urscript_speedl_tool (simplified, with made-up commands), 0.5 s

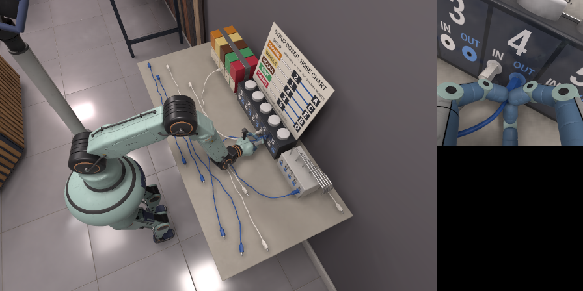R 192 1035 623, 73 33 59, 57 18 -80, 4, tips 0 -11 131, 5 3 129, -11 7 131. Base. Camera 1086, 0 87 49, 100 1 0

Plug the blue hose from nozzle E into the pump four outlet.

speedl(in_tool([0.008, 0.004, 0.019, 0.00, 0.00, 0.00]), a=5)
rq_move(255)
set_thumb([0.000, 0.005, -0.003])
set_index([-0.006, -0.004, -0.007])
set_middle([0.007, -0.005, -0.007])
set_base([0.000, 0.000, 0.000])
